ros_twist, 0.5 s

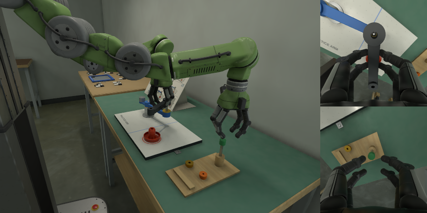R 647 -367 154, 0 0 -100, 98 -17 0, 34, tips 19 -25 147, 18 25 147, -18 25 147, -18 -26 146. L 507 -73 154, 0 1 -100, 65 -76 0, 20, tips 18 18 146, 18 -18 146, -18 -18 146, -18 18 146. Base. Camera 254 -807 461, 30 88 -38, 95 -32 2

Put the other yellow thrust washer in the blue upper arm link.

right_twist: {linear: {x: 0.000, y: 0.000, z: 0.000}, angular: {x: 0.00, y: 0.00, z: 0.00}}
right_gripper: {position: 0.035}
right_thumb: {thumb_x: 0.000, thumb_y: 0.000, thumb_z: 0.000}
right_index: {index_x: 0.000, index_y: 0.000, index_z: 0.000}
right_middle: {middle_x: 0.000, middle_y: 0.000, middle_z: 0.000}
right_ring: {ring_x: 0.000, ring_y: 0.000, ring_z: 0.000}
left_twist: {linear: {x: 0.008, y: 0.003, z: -0.062}, angular: {x: 0.00, y: 0.00, z: 0.00}}
left_gripper: {position: 0.006}
left_thumb: {thumb_x: 0.000, thumb_y: 0.036, thumb_z: 0.016}
left_index: {index_x: 0.000, index_y: -0.053, index_z: 0.028}
left_middle: {middle_x: 0.000, middle_y: -0.052, middle_z: 0.028}
left_ring: {ring_x: 0.000, ring_y: 0.050, ring_z: 0.027}
cmd_vel: {linear: {x: 0.000, y: 0.000}, angular: {z: 0.000}}
